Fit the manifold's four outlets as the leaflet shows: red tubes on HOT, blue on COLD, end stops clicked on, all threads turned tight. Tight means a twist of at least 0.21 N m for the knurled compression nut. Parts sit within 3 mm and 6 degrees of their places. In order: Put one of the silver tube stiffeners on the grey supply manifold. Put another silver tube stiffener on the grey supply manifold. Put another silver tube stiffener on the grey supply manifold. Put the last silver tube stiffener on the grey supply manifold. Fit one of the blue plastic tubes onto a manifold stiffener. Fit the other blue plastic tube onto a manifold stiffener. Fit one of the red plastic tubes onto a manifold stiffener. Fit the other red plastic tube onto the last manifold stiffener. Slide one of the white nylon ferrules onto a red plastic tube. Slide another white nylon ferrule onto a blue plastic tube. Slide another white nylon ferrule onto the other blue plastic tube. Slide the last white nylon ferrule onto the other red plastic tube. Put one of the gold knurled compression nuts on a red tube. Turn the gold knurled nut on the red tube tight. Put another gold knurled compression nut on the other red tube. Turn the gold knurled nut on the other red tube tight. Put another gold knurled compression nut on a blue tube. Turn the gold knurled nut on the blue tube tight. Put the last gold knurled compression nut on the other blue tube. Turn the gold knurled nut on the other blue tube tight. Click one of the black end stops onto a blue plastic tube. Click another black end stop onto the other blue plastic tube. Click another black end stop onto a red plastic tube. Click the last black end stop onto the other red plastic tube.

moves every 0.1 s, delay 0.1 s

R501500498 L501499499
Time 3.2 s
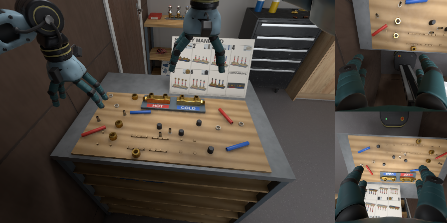C544 R519553351500600500400500505112t519434631i519566631m481566631r481434631e557513285 L435578342500600500600500495112t519566631i519434631m481434631r481566631e392535280 E503544

B503498495
B510494484
B520488468
B529482452
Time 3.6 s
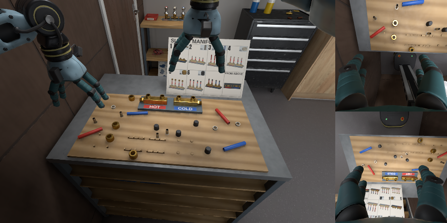C544 R520553351501600500400501505112t519434631i519566631m481566631r481434631e557514287 L436577343500600500600500495112t519566631i519434631m481434631r481566631e393535280 E503544

B537476440
B541473432
B543471428
B543472428
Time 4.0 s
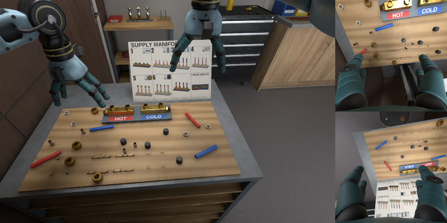C544 R520554351500600499400500505112t519434631i519566631m481566631r481434631e557513284 L436578342500600499600500495112t519566631i519434631m481434631r481566631e393535279 E503544

R500497494 B540474434
B534478443
B527482456
B518489471
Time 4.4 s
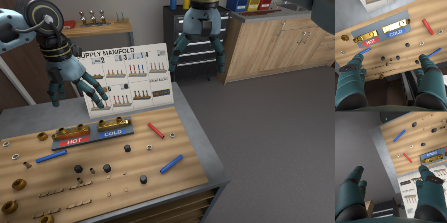C544 R519554350500600500400500505112t519434631i519566631m481566631r481434631e556513284 L435578342500600499600500495112t519566631i519434631m481434631r481566631e391535278 E503544

B508495487
hold
hold
hold
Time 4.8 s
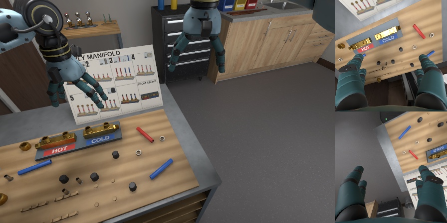C544 R519553351500600500400500505112t519434631i519566631m481566631r481434631e557513285 L435577342500600500600500495112t519566631i519434631m481434631r481566631e392535280 E503544

hold
hold
hold
hold
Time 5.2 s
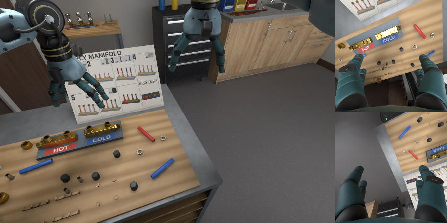C544 R519554351500600499400500505112t519434631i519566631m481566631r481434631e556514285 L435578342500600499600500495112t519566631i519434631m481434631r481566631e393535280 E503544

hold
hold
hold
hold
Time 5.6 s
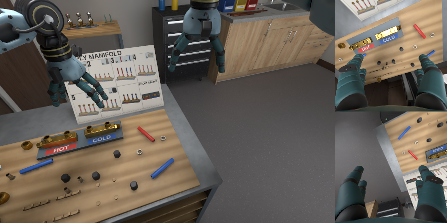C544 R519553351500600500400500505112t519434631i519566631m481566631r481434631e557513285 L435578342500600500600500495112t519566631i519434631m481434631r481566631e393535280 E503544

hold
hold
E508502
E532507
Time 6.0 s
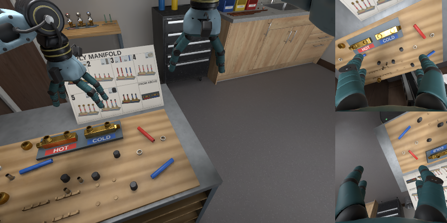C544 R519553351500600500400500505112t519434631i519566631m481566631r481434631e557513285 L435578342500600500600500495112t519566631i519434631m481434631r481566631e393535280 E503544

E566514
E598521
E618526
E619527
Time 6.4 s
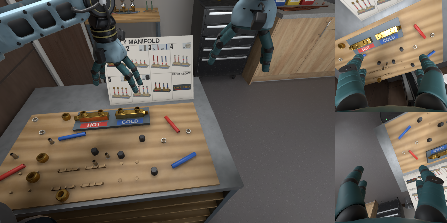C548 R559552338500600500408500538112t519434631i519566631m481566631r481434631e572512264 L477576358500600500592500462112t519566631i519434631m481434631r481566631e416534314 E523548

E602523
E568515
hold
hold
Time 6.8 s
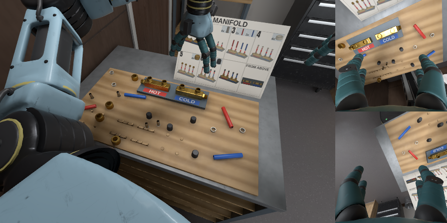C553 R592550313500600500426500567112t519434631i519566631m481566631r481434631e580510239 L522575360500600500574500433112t519566631i519434631m481434631r481566631e449532338 E542552

hold
hold
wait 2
R505500488 L492503494500501500500t500497500i500504500m500504500r500496500
R510500477 L482508489500503500500t500488500i500512500m500512500r500488500
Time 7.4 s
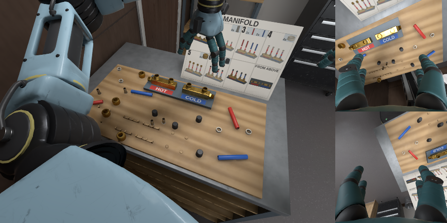C553 R594550311500600500428500569112t519434631i519566631m481566631r481434631e580510237 L525574359500600500572500431112t519566631i519434631m481434631r481566631e452532340 E544553

R518499461 L471519483500507500500t500488500i500512500m500512500r500488500
R523498449 L462529479500513500500t500489500i500511500m500511500r500489500
R527499441 L457539476500518500500t500489500i500511500m500511500r500489500
R529499437 L454545476500521500500t500489500i500511500m500511500r500489500
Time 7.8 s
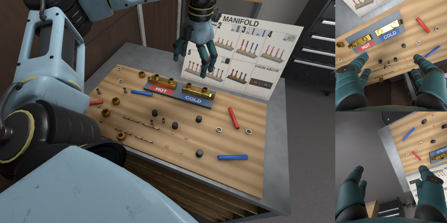C553 R599550302500600500428500569112t519434631i519566631m481566631r481434631e586506226 L518579355500600500568500427091t519553631i519446631m481446631r481554631e444535339 E544553

R530500436e527500441 L454548477500523500500t500489500i500511500m500511500r500489500
R531500435e525505442 L454550477499523501500t500489500i500511500m500511500r500489500
R531500435 L455550477499524501500t500489500i500511500m500511500r500489500
R531500435 L456551477499523501500t500488500i500511500m500511500r500489500
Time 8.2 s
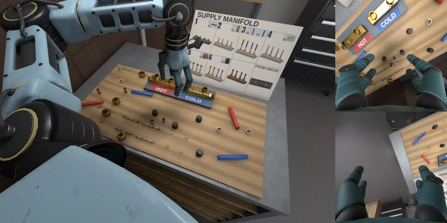C553 R610550280500600501428500569112t519434631i519566631m481566631r481434631e596505202 L502596348500600500546500411061t519538631i519460631m481460631r481540631e425546333 E544553

R531499435e518518447 L456550477500523500500t500488500i500512500m500512500r500488500
R530499437 L457550478500523500500t500487500i500512500m500512500r500488500
R527500442 L461545480500519500500t500494500i500513500m500513500r500487500
R524500449 L467540482500515500500t500494499i500506499m500506499r500494499
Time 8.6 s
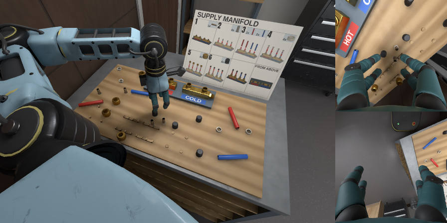C553 R618550263500600501428499569112t519434631i519566631m481566631r481434631e600509189 L490611342500600500525500403036t519524632i519472632m481472632r481528632e415552326 E544553

R519500460 L475531486500509500500i500506499m500506499r500494499
R514500471 L482524490t500494499i500507498m500507498r500493498
R509500482 Lt500499500i500503500m500503500r500497500
L494507497t500495499i500507498m500507498r500493498
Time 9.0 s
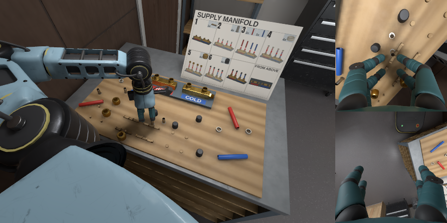C553 R625550249500600501428499569112t519434631i519566631m481566631r481434631e602514179 L481622338500600500511500401021t519518631i519481631m481481631r481519631e408554319 E544553

Lt500502501i500499501m500499501r500501501
R500499498 L499501499
hold
Lt500501500
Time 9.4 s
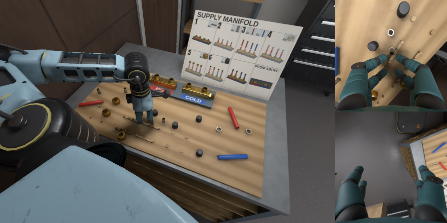C553 R626550247500600500428500569112t519434631i519566631m481566631r481434631e602515177 L480624337500600500511500401020t519518631i519482631m481482631r481518631e407554317 E544553

hold
hold
R499499498 L499499499
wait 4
L501505498
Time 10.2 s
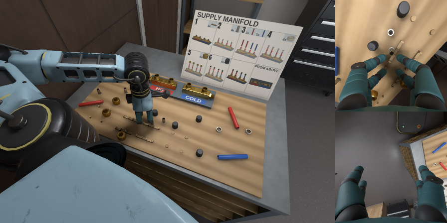C553 R626550247500600500428500569112t519434631i519566631m481566631r481434631e602515177 L479624337500600500511500401020t519518631i519482631m481482631r481518631e407555317 E544553

L502510497
L501514497
L500515498
L500513499
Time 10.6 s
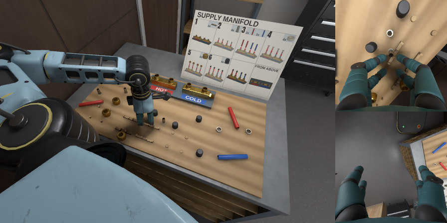C553 R626550247500600500428500569112t519434631i519566631m481566631r481434631e602515177 L480626337500600500511500401020t519518631i519482631m481482631r481518631e407554318 E544553

L500510499
hold
hold
hold
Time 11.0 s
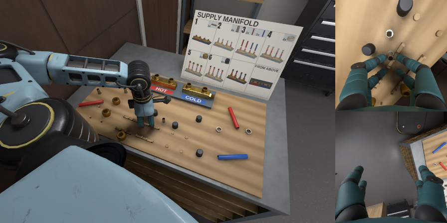C553 R626550247500600500428500569112t519434631i519566631m481566631r481434631e602515177 L480630336500600500511500401020t519518631i519482631m481482631r481518631e408554319 E544553

hold
Lt500495500i500505500m500505500r500495500
L499500500
Lt500495500i500505500m500505500r500495500
Lt500497500
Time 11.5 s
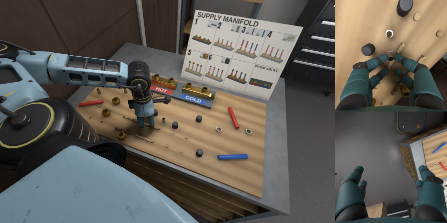C553 R626550247500600500428500569112t519434631i519566631m481566631r481434631e602515177 L480630337500600500511500401011t519514631i519486631m481486631r481514631e408554319 E544553

Lt500496499i500506498m500506498r500494498
Lt500495498i500508497m500507497r500493497
Lm500507497
Lm500504499r500496499
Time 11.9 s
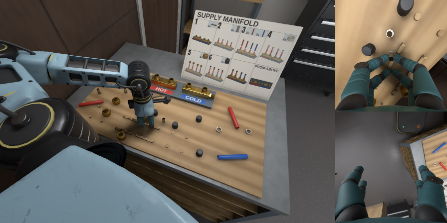C553 R626550247500600500428500569112t519434631i519566631m481566631r481434631e602515177 L480630337500600500511500401007t519512631i519488631m481492629r481508629e408554319 E544553

hold
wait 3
L500494500
L500484500e498504496
L502470505500499500500
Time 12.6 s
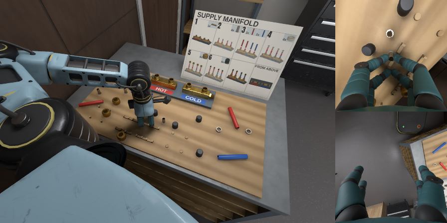C553 R626550247500600500428500569112t519434631i519566631m481566631r481434631e602515177 L480630337500600500511500401007t519511631i519488631m481493629r481507629e408554319 E544553

L505458512500498500500
L510452525500496500500
L516452539500494500500
L521459552500492500500
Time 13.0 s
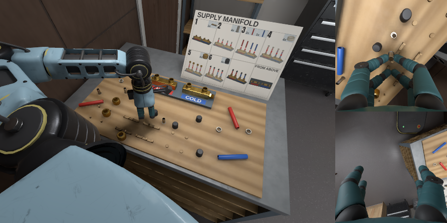C553 R626550247500600500428500569112t519434631i519566631m481566631r481434631e602515177 L481619340500600500513500401007t519511631i519488631m481493629r481507629e408555319 E544553

L526468560500491500500
L528479565500491500500
L529489568500491500500
L528498566501492500500e549484530
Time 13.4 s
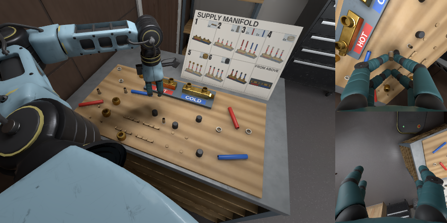C553 R626550247500600500428500569112t519434631i519566631m481566631r481434631e602515177 L490608360500600499523499403007t519511631i519488631m481493629r481507629e421549331 E544553

L525504561502493500500
L521508550502494500500
L514511537
L509511523
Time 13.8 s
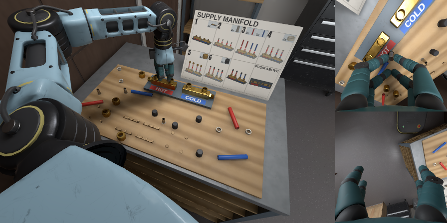C553 R626550247500600500428500569112t519434631i519566631m481566631r481434631e602515176 L497609377500600498530499405007t519511631i519488631m481493629r481507629e432546337 E544553

hold
hold
hold
hold
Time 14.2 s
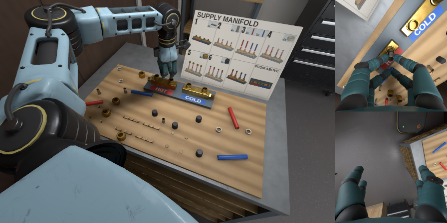C553 R626550247500600500428500569112t519434631i519566631m481566631r481434631e602515176 L499611383500600499532499405007t519511631i519488631m481493629r481507629e437546339 E544553

L499500500501500499500
hold
hold
hold
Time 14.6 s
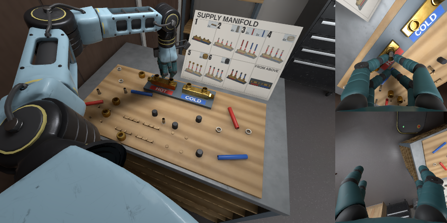C553 R626550247500600500428500569112t519434631i519566631m481566631r481434631e602515176 L499612384500600500532500405007t519511631i519488631m481493629r481507629e437546339 E544553

L500500499
L500502500
L500504500
L499506500
L499506499
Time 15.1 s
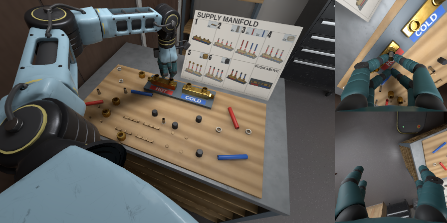C553 R626550247500600500428500569112t519434631i519566631m481566631r481434631e602515177 L499613384500600500532500405007t519511631i519488631m481493629r481507629e437547339 E544553

L499505499
L500504499
L500503499
L500503499
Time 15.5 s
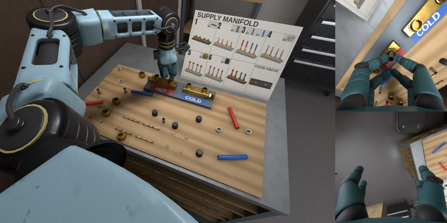C553 R626550247500600500428500569112t519434631i519566631m481566631r481434631e602515176 L499614384500600500532500405007t519511631i519488631m481493629r481507629e437547339 E544553

L500504499
L499505499
L499505499
L499505499
